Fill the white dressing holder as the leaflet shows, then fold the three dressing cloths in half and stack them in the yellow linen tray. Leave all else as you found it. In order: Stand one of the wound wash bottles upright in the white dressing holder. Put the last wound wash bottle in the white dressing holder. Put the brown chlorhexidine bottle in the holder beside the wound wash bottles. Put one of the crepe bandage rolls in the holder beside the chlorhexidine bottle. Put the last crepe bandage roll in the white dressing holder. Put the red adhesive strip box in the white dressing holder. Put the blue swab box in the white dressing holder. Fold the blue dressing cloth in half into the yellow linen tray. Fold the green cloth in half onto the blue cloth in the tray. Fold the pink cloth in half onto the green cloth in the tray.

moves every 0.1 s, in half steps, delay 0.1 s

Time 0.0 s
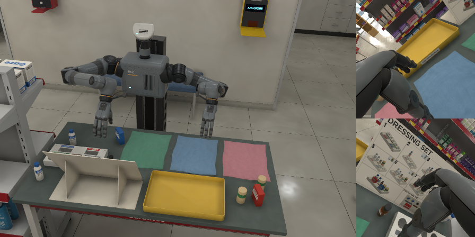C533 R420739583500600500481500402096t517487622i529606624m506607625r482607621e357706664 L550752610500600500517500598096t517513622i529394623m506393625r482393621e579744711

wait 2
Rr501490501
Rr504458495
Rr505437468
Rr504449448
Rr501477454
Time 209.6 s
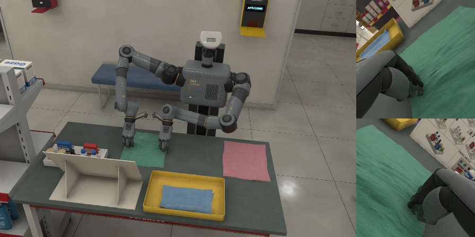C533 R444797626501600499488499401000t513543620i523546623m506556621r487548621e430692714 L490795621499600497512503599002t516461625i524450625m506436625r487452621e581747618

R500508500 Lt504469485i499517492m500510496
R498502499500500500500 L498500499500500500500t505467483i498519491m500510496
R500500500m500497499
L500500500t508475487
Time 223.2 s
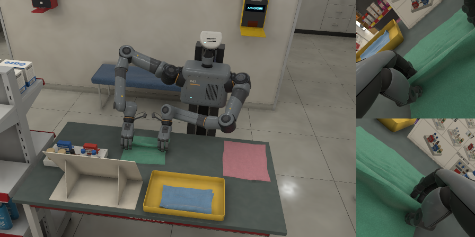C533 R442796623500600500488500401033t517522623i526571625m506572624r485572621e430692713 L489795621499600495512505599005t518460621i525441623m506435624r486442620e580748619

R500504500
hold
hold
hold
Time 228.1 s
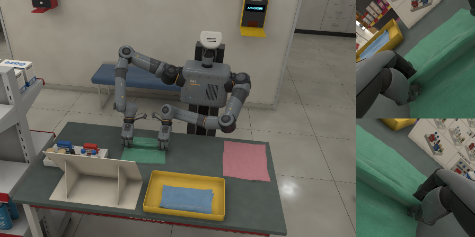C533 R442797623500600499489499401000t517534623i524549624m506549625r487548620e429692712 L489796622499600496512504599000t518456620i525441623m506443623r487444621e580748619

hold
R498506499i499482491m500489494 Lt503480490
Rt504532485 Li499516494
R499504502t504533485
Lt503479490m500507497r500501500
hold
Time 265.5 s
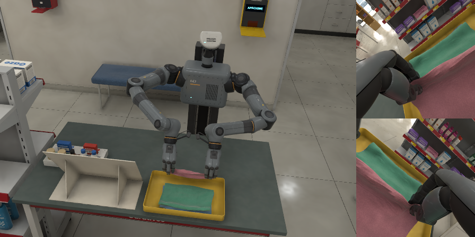C533 R504774547500600500490500401000t514539622i524550625m506559622r487548621e451709640 L549773542500600501511499599000t518458621i524443624m506447623r487450621e630737614

R497520466 L497520466
R495518465 L497520466
R495518465 L498520465
R495520465 L498520465
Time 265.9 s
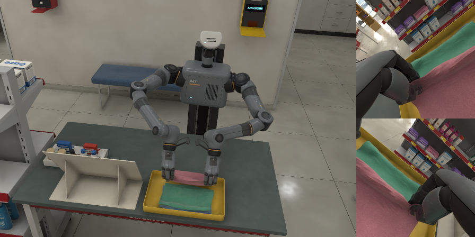C533 R503779540500600500490500401000t514539622i524550625m506559622r487548621e456713636 L548777534500600500511500599000t518458621i524443624m506447623r487450621e625737613

R495520465 L497518466
R497518466 L498518465
R497516466 L498518465
R495516465 L498516465
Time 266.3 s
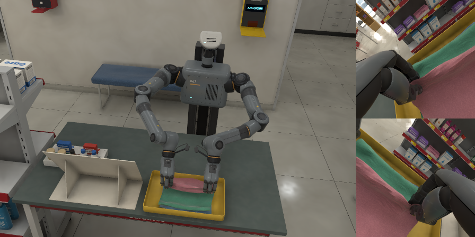C533 R502783532500600500490500401000t514539622i524550625m506559622r487548621e462717633 L547782526500600500511500599000t518458621i524443624m506447623r487450621e619738611

R495512468 L498512467
R496510473 L499510473
R497506482 L500506482
R497504487 L500502487
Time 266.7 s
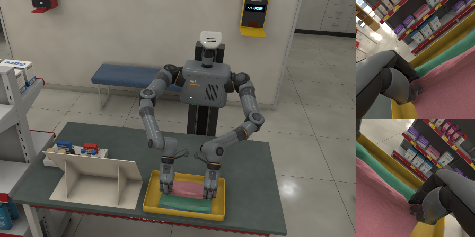C533 R501786525500600500490500401000t514539622i524550625m506559622r487548621e469720629 L546785519500600501511499599000t518458621i524443624m506447623r487450621e613738610

L501502493
hold
hold
hold
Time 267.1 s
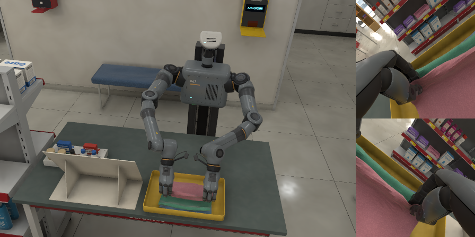C533 R501787523500600500490500401000t514539622i524550625m506559622r487548621e472721629 L546785517500600500511500599000t518458621i524443624m506447623r487450621e611737610

Ri498480490
Rt505515494i499490496m500503501r499507501 Lt501487494i499510496m500500499r499494501
Rt503494500i501510500m500511502r498517501 Lt499508501i501493500m500487501r498482501
Rt503479502i502522501m500516503r498526500 Lt499524502i502482500m500483501r498478501
R500498500t503476502i502526499m500514502r498519499 Lt499527502i502479500m500479501r499485500
Rr499510499 L499498502i501486500r499490499
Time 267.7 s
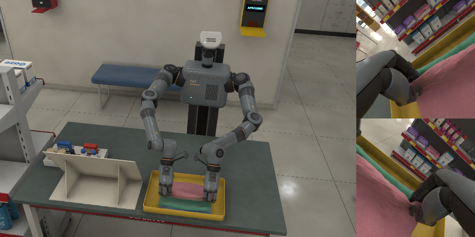C533 R501787523500600500490500401014t517534622i525559625m506569624r486564622e471721629 L547785517500600500511500599012t518465622i525437624m506436624r486435622e611737610

Rt500493500i501508499r499506500 Lt499508500m500493500r499494499e503492497
hold
hold
Lr500499500
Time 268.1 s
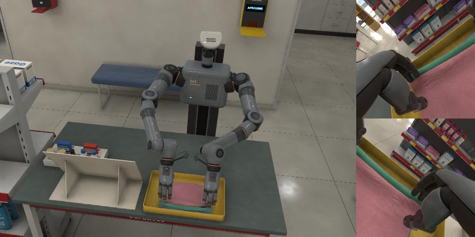C533 R501786523500600500490500401044t517516623i526577624m506577625r485576621e471721629 L547785517500600500511500599045t517484623i526423624m506423624r485424621e612736610

R500500500 Lt500499500
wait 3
R500498500 L500498500
L498498499
R498498499497502500500 L498498499497500500500
R498498496 L497498497
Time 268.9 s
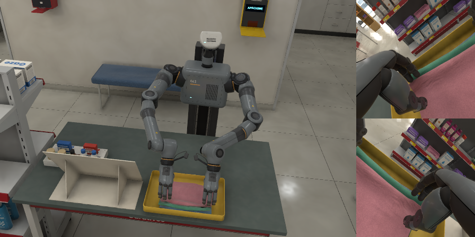C533 R501786523500600500490500401044t517516623i526577624m506577625r485577621e472721629 L546785517500600500511500599044t517483623i526423624m506423624r485423621e611736610

R498494496497500500500 L498496496497500500500
R500494497497500500500 L498494496496500502500
R497494497497500500500 L498494496
R498494496496500499500 L498494496497498500500
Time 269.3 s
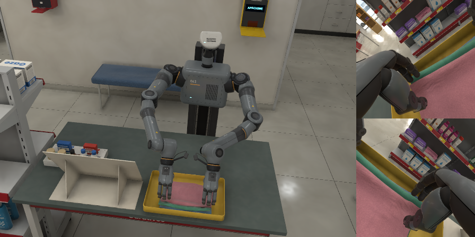C533 R500785522500600497489497401044t517516623i526577624m506577625r485577621e471721629 L546784516500600497511503599044t517483623i526423624m506423624r485423621e612736610

R498494496494500501500 L498494496497500500500
R498496496 L500496497497500500500
L500496497497500500500
hold
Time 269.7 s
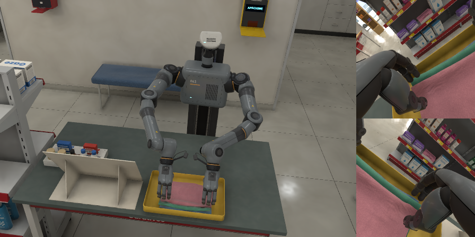C533 R500784521499600495489495401044t517516623i526577624m506577625r485577621e471720629 L545783515499600495511505599044t517483623i526423624m506423624r485423621e611736610

hold
hold
R500488503t500495500i501505500m500506500r500505500 L499488504t500506500i501494500m500494500r499494500
R501474506t500489500i501511500m500511500r499511500 L501474506t500512500i501489500m500488500r499488500
R501458511t500484500i501516500m500516500r499515500 L502458510t500516500i501485500m500484500r499484500
